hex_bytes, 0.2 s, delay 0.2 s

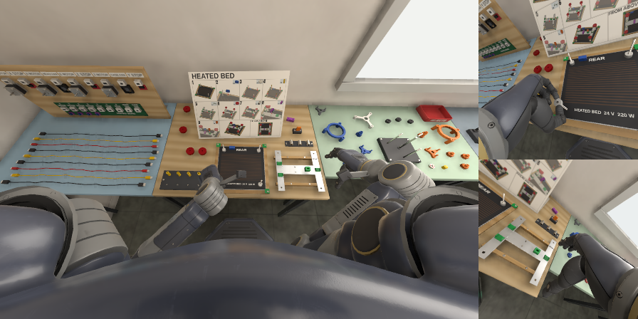R 341 533 228, 0 100 0, 0 0 100, 96, tips 15 -12 123, 21 106 124, 4 106 125, -13 107 122, -28 104 102. L -79 621 225, 18 98 9, 48 -1 -88, 5, tips 17 -32 106, 19 -60 108, 6 -44 67, -10 -42 60, -22 -41 54. Base. Head 0 63. Camera 684, 0 89 45, 100 0 0

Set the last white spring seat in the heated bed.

8008008008008008000008008008008008008008008008008008008008008008007F77FF838800800800F7F800800800800800800800800800800800800800800800800800800800800
